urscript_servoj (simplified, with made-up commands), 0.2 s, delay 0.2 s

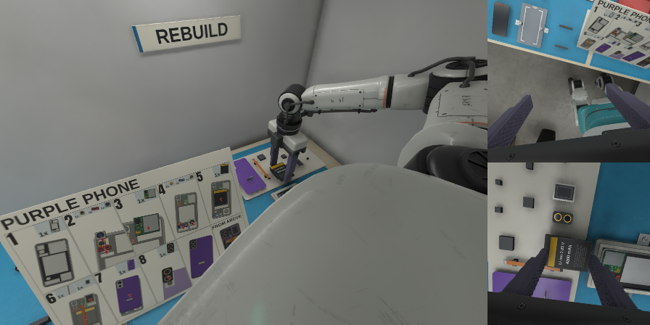R joints 95 93 -114 102 -94 72 122, 335 -526 51, 0 0 -100, -92 39 0, 71. L joints 160 33 -116 91 -34 107 -127, 329 176 509, 0 0 -100, 0 -100 0, 128. Torso joints 389. Base. Head -51 44. Camera 122 -64 562, 45 -56 -69, -78 -63 0
right: servoj([1.6577, 1.6310, -1.9851, 1.7770, -1.6451, 1.2503, 2.1307])
right: rq_move(113)
left: servoj([2.7917, 0.5763, -2.0247, 1.5915, -0.5906, 1.8701, -2.2138])
left: rq_move(0)
set_torso([0.389])
set_base([0.000, 0.000, 0.0000])
set_head([-0.8909, 0.7680])

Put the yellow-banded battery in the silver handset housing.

right: servoj([1.7249, 1.9384, -2.0314, 2.1614, -1.7708, 1.3198, 2.2283])
right: rq_move(118)
set_base([0.000, 0.000, 0.0001])
